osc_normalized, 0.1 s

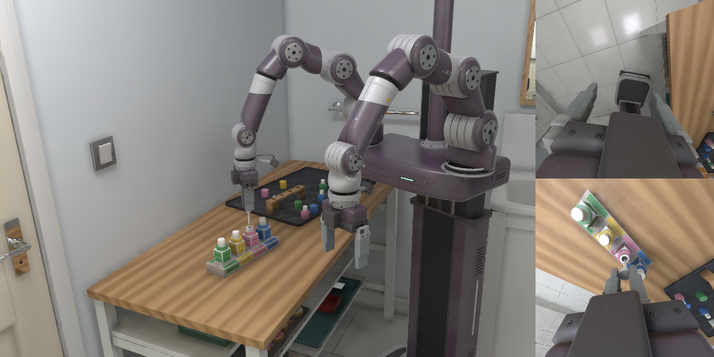R 429 -312 169, 1 -1 -100, -31 -95 0, 20. L 482 172 212, 0 0 -100, 0 -100 0, 94. Base. Camera 1182 909 742, -53 -78 -32, -82 58 -5

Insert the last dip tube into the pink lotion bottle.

[0.000, 0.003, -0.042, 0.000, 0.000, 0.000, 0.69, 0.000, 0.000, 0.000, 0.000, 0.000, 0.000, -1.00, 0.000, 0.000, 0.000]
